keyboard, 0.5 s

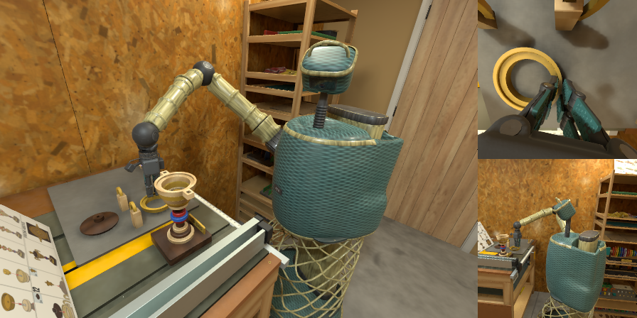R -318 477 719, -1 100 0, -49 0 87, 11. Base. Camera 1401, 2 41 91, 100 -4 0

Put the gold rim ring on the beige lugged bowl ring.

> d1 r37 s1 q1 x10
